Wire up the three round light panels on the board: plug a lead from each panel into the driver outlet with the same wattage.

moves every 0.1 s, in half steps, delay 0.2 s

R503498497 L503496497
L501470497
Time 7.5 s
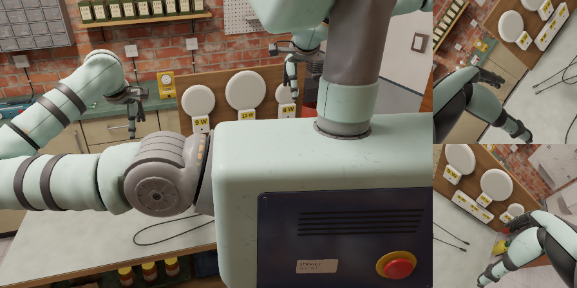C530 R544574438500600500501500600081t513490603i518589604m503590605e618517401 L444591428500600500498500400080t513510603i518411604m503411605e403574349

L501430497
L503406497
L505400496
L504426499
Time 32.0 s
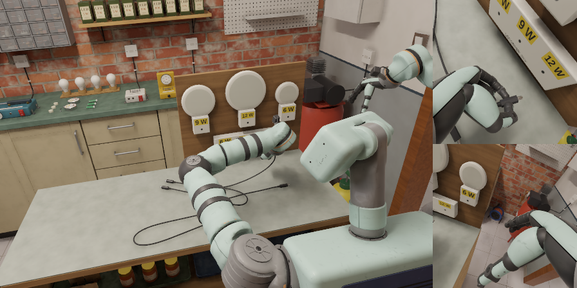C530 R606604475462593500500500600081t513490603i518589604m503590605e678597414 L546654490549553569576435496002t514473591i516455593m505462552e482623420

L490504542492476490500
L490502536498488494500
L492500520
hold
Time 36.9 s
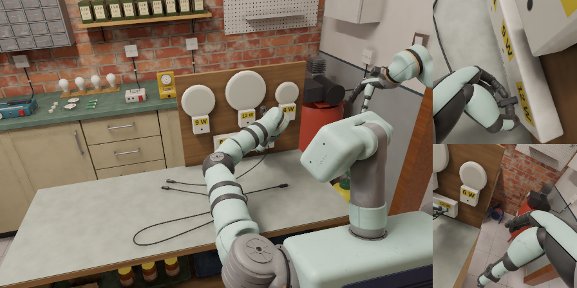C530 R606604475462593500500500600081t513490603i518589604m503590605e678598414 L541657508536556574568430520013t514481591i515448592m505462554e495624424

Lt501496500i500499500m500500505
Lm500500505
Lt500498500
hold
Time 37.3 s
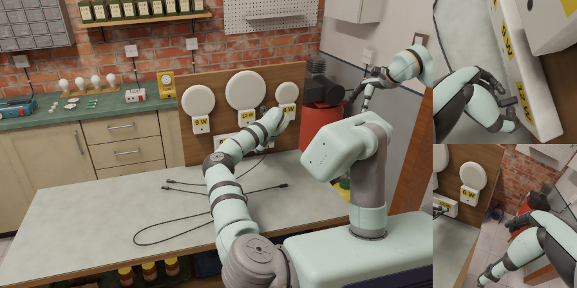C530 R606604475462593500500500600081t513490603i518589604m503590605e678597414 L541657508536556574568430520014t514480591i514443591m505463561e495624424

hold
L497492491
L492486484
L489482476
L489478466501504502500
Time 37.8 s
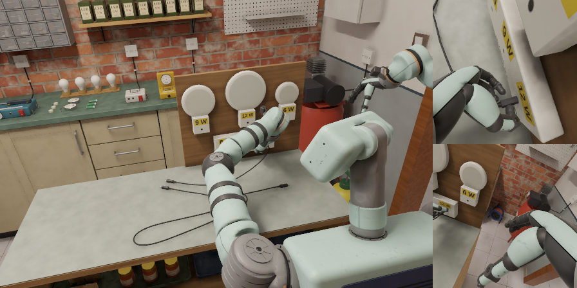C530 R606604475462593500500500600081t513490603i518589604m503590605e678598414 L540656507536556574568430520013t514479591i514443591m505463562e493623424

L496472444505516507500
L503468422510528511500e440488475
L507466410514534514500e438488472
L508466407513536517500
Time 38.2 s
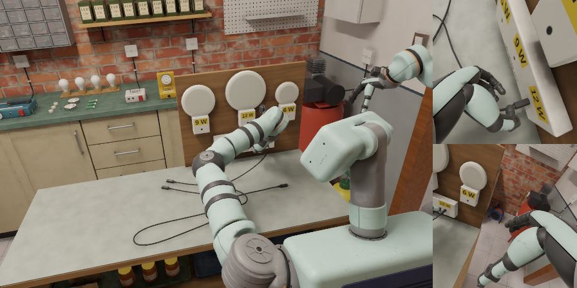C530 R606604475462593500500500600081t513490603i518589604m503590605e678597414 L539651498540555573572432512013t514479591i514443591m505463562e483620420

L508466412513538517500
L507464416513542519500
L506464423513542519500
L504462430515542518500
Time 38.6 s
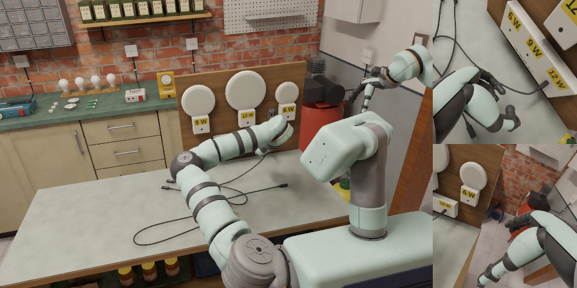C530 R606604475462593500500500600081t513490603i518589604m503590605e678597414 L541644478553553566579441483013t514479591i514443591m505463562e471615412

L502462437515544518500
L501466446516544520500
L500474455516544520500
L498484465515544518500
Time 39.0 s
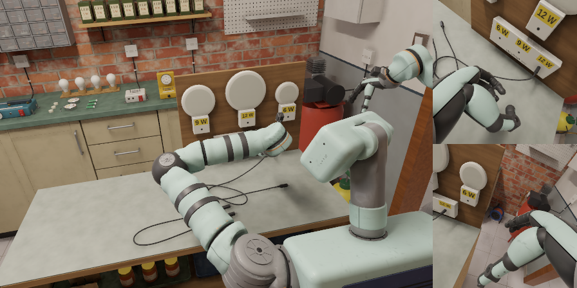C530 R606604475462593500500500600081t513490603i518589604m503590605e678597414 L542637463565554553576457451013t514479591i514443591m505463562e462611404

L494500479515542518500
L492514490515542518500
L490528502515542518500
L487540511515542518500
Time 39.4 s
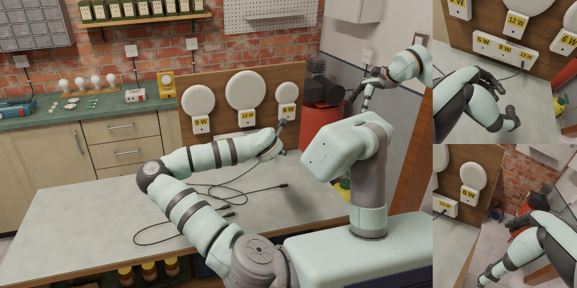C530 R606604475462593500500500600081t513490603i518589604m503590605e678597414 L542635457572559537560475424013t514479591i514443591m505463562e455614398

L485548518515542518500
L484550521517540517500
L488544519514534514500
L490534514510526511500
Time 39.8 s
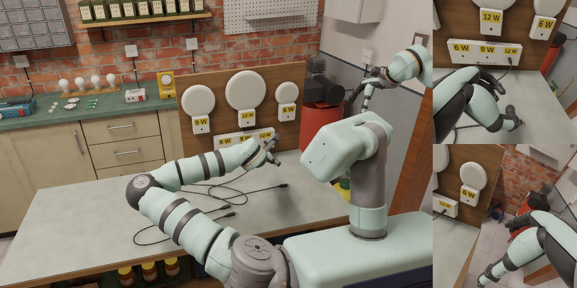C530 R606604475462593500500500600081t513490603i518589604m503590605e678597414 L539646459572566521535492407013t514479591i514443591m505463562e449622394

L494518507507514506500
hold
hold
hold
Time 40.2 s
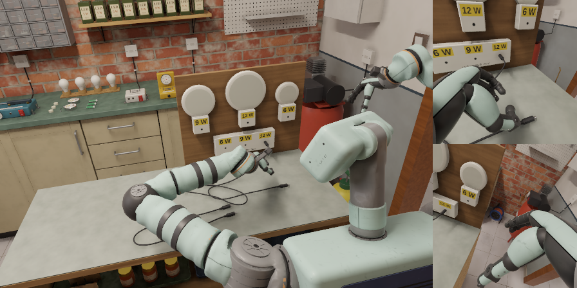C530 R606604475462593500500500600081t513490603i518589604m503590605e678597414 L537652462570570514519500402013t514479591i514443591m505463562e448625393

L522506502
L544516509
L555530511500502500500
L554546508
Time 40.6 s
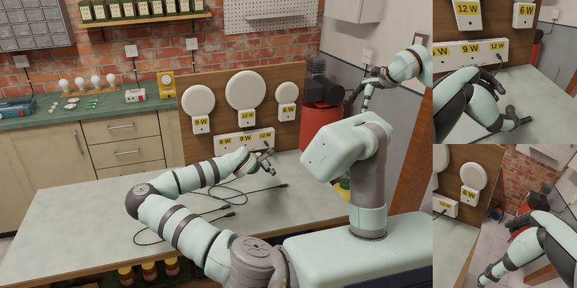C530 R606604475462593500500500600081t513490603i518589604m503590605e678597414 L542654463571569514519500402013t514479591i514443591m505463562e451627397

L534560505
L513564500
L501554497
L499540496
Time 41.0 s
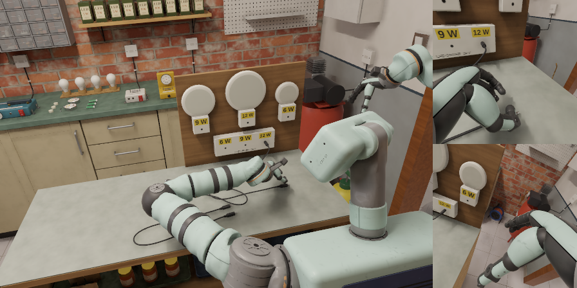C530 R606604475462593500500500600081t513490603i518589604m503590605e678597414 L550667465571570513519500402013t514479591i514443591m505463562e456636404

L499524496
L499514498
hold
hold
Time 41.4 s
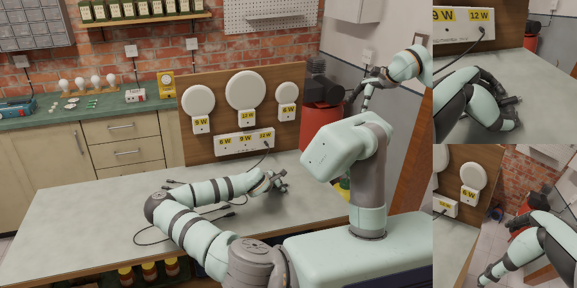C530 R606604475462593500500500600081t513490603i518589604m503590605e678597414 L550674465571569513519500402013t514479591i514443591m505463562e456641404

hold
Lt500499500i500502500
Lt500496500i500505500
hold
Lt500496500i500505500
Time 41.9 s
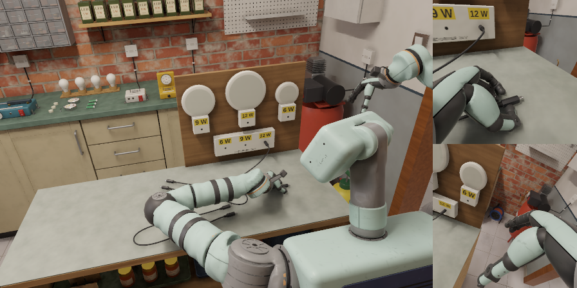C530 R606604475462593500500500600081t513490603i518589604m503590605e678597414 L550674465571569513519500402012t514478591i514444592m505463562e456641404

Lt500497500i501505500
Li501505500
Lt500502500i501505500
Li500503500
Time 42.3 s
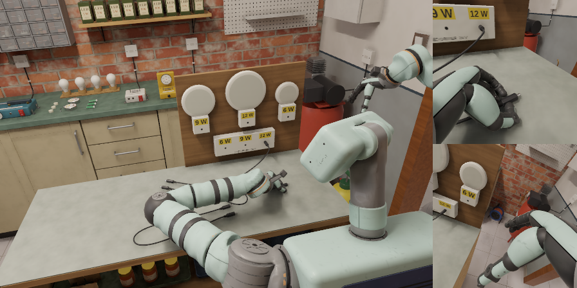C530 R606604475462593500500500600081t513490603i518589604m503590605e678597414 L550674465571569513519500402005t515474591i515450592m505463562e456641404

Lt500497498i500503498
Lt501491496i501506496m500500497
Lt501487494i502510493
Lt501489495
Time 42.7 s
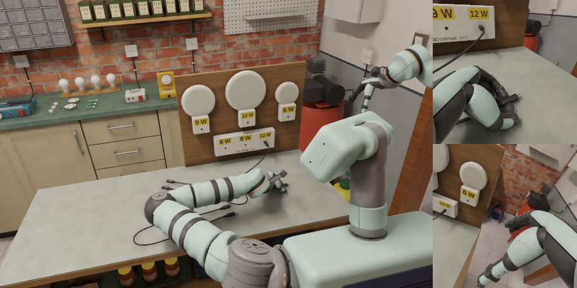C530 R606604475462593500500500600081t513490603i518589604m503590605e678597414 L550674465571569513519500402004t515475590i515453591m505463562e456641404

Lt501488495i502511494m500500497
Lt501491497i500509495
Lt502492498i500508496m500500497
Lt502492497
